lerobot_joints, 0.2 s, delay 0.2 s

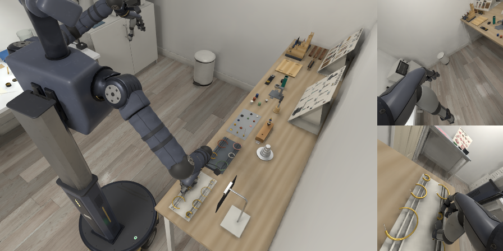R joints -25 52 -12 82 -114 88 17, 125 -467 807, -3 1 -100, -93 36 4, 15, tips 17 26 107, 17 68 108, 6 43 74, -10 40 66, -22 39 60. L joints 78 18 -54 104 46 -112 62, 546 42 1322, 0 0 -100, -100 0 0, 96, tips 15 12 123, 21 -106 124, 4 -106 125, -13 -107 122, -28 -104 102. Torso joints 899. Base. Camera -421 -689 1945, 61 27 -74, 43 -90 3
{"right_j1.pos": -24.8, "right_j2.pos": 51.9, "right_j3.pos": -11.9, "right_j4.pos": 82.0, "right_j5.pos": -114.0, "right_j6.pos": 87.9, "right_j7.pos": 17.4, "right_grip.pos": 15, "right_thumb_x.pos": 17.0, "right_thumb_y.pos": 25.8, "right_thumb_z.pos": 106.8, "right_index_x.pos": 17.2, "right_index_y.pos": 67.5, "right_index_z.pos": 107.6, "right_middle_x.pos": 6.2, "right_middle_y.pos": 43.3, "right_middle_z.pos": 74.2, "right_ring_x.pos": -9.8, "right_ring_y.pos": 39.9, "right_ring_z.pos": 66.0, "right_little_x.pos": -21.6, "right_little_y.pos": 38.9, "right_little_z.pos": 59.6, "left_j1.pos": 78.3, "left_j2.pos": 17.8, "left_j3.pos": -54.1, "left_j4.pos": 104.3, "left_j5.pos": 46.1, "left_j6.pos": -111.8, "left_j7.pos": 62.4, "left_grip.pos": 100, "left_thumb_x.pos": 15.0, "left_thumb_y.pos": 12.0, "left_thumb_z.pos": 123.1, "left_index_x.pos": 21.1, "left_index_y.pos": -105.6, "left_index_z.pos": 124.2, "left_middle_x.pos": 4.0, "left_middle_y.pos": -106.2, "left_middle_z.pos": 125.3, "left_ring_x.pos": -12.6, "left_ring_y.pos": -106.9, "left_ring_z.pos": 121.5, "left_little_x.pos": -28.2, "left_little_y.pos": -104.4, "left_little_z.pos": 102.2, "t1.pos": 899.0, "forward.pos": 0.0, "left.pos": 0.0, "turn_left.pos": 0.0}

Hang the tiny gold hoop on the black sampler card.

{"right_j1.pos": -24.8, "right_j2.pos": 51.9, "right_j3.pos": -11.9, "right_j4.pos": 82.0, "right_j5.pos": -114.1, "right_j6.pos": 87.8, "right_j7.pos": 17.4, "right_grip.pos": 6, "right_thumb_x.pos": 18.0, "right_thumb_y.pos": 30.9, "right_thumb_z.pos": 105.8, "right_index_x.pos": 17.9, "right_index_y.pos": 59.1, "right_index_z.pos": 107.7, "right_middle_x.pos": 6.1, "right_middle_y.pos": 43.5, "right_middle_z.pos": 74.7, "right_ring_x.pos": -9.8, "right_ring_y.pos": 40.4, "right_ring_z.pos": 65.9, "right_little_x.pos": -21.2, "right_little_y.pos": 39.0, "right_little_z.pos": 59.3, "left_j1.pos": 78.3, "left_j2.pos": 17.8, "left_j3.pos": -54.1, "left_j4.pos": 104.3, "left_j5.pos": 46.1, "left_j6.pos": -111.8, "left_j7.pos": 62.4, "left_grip.pos": 100, "left_thumb_x.pos": 15.0, "left_thumb_y.pos": 12.0, "left_thumb_z.pos": 123.1, "left_index_x.pos": 21.1, "left_index_y.pos": -105.6, "left_index_z.pos": 124.2, "left_middle_x.pos": 4.0, "left_middle_y.pos": -106.2, "left_middle_z.pos": 125.3, "left_ring_x.pos": -12.6, "left_ring_y.pos": -106.9, "left_ring_z.pos": 121.5, "left_little_x.pos": -28.2, "left_little_y.pos": -104.3, "left_little_z.pos": 102.2, "t1.pos": 899.0, "forward.pos": 0.2, "left.pos": 0.0, "turn_left.pos": 0.0}
